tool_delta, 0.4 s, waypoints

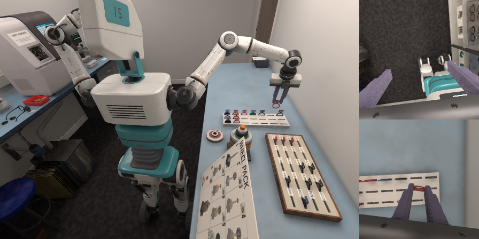R 497 557 792, 7 98 18, 93 -1 -36, 25. L -350 267 991, 0 100 0, 98 0 -20, 128. Base. Camera 700, -7 62 78, 99 11 0

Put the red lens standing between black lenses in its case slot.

R435536467490499552475 L500499499 B500500500
